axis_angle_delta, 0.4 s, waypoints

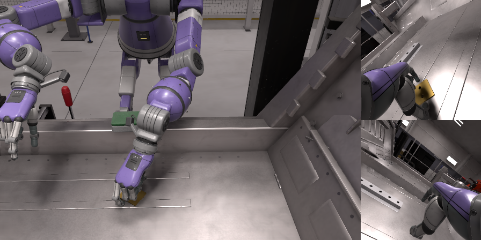R 751 -225 476, 39 -2 -92, 92 -5 39, 47, tips 16 4 123, 15 89 124, 6 43 74, -10 40 66. L 743 6 295, -1 0 -100, -85 53 1, 39, tips 15 -9 115, 15 -84 117, 6 -44 74, -10 -40 66. Camera 1277 127 947, -80 2 -60, 2 100 0

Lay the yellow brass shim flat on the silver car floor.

right position: 0.0 0.0 0.0; gripper: 4.7; thumb: 0.0 0.0 0.0; index: 0.1 0.0 0.1; middle: 0.0 0.0 0.0; ring: 0.0 0.0 0.0
left position: -0.1 -0.1 -0.8; rotation: -0.02 -0.71 0.71 0.7; gripper: 2.9; thumb: 0.1 -0.8 -0.9; index: 0.1 0.8 -0.9; middle: 0.0 0.0 0.0; ring: -0.1 0.0 0.0
